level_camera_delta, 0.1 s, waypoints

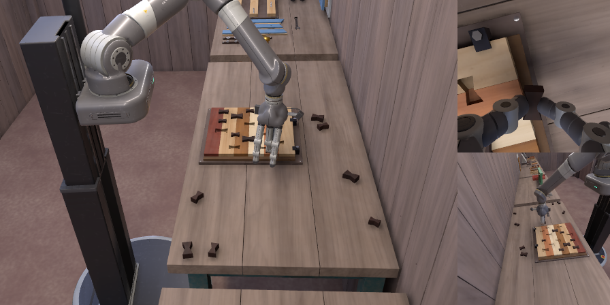R 109 1001 1364, -3 100 -7, -34 -8 -94, 7, tips 0 -17 175, 30 99 175, 0 14 177, -30 95 176. Base. Camera 1077, -3 60 80, 100 4 0

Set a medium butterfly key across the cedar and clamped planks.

R511500529501488499493t500507498i500500500m500488495 B500500500
